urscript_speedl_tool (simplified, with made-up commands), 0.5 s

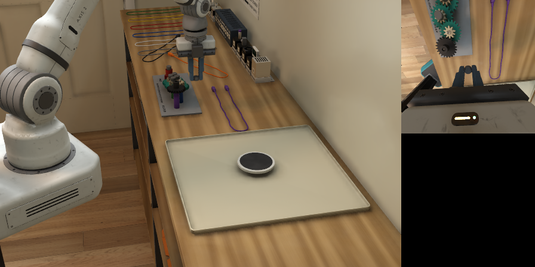R -21 701 1592, 0 100 0, 99 0 16, 17. Base. Camera 837, 0 49 87, 100 1 0

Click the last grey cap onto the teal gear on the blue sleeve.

speedl(in_tool([0.145, -0.068, 0.044, 0.00, 0.00, 0.00]), a=5)
rq_move(235)
set_base([0.000, 0.000, 0.000])
